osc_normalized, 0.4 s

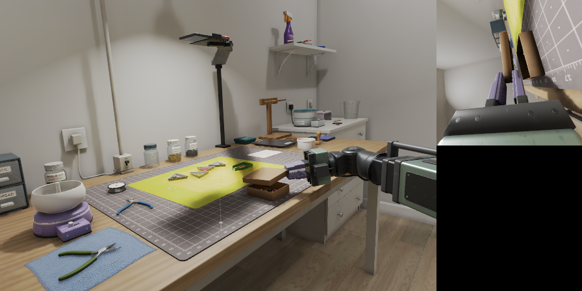R 548 -121 67, 71 69 -12, -9 -8 -99, 15. Base. Camera 161 552 293, 70 -70 -18, -71 -70 -6

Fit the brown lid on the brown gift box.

[0.017, 0.012, -0.045, -0.044, 0.043, 0.018, 0.75, 0.000, 0.000, 0.000]
